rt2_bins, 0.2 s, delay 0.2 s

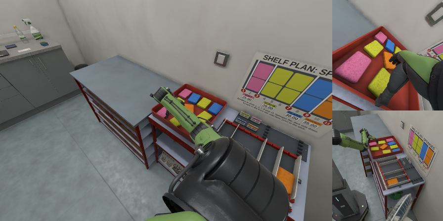R 457 -541 100, -11 0 -99, 0 -100 0, 96, tips 15 -19 119, 21 113 120, 4 114 121, -13 114 117. Base. Head -49 46. Camera 103 -61 716, 46 -52 -72, -75 -66 0

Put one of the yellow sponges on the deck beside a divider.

0 121 125 125 126 128 118 0 128 128 128 128 128 128 128 128 128 128 128 128 128 128 128 128 128
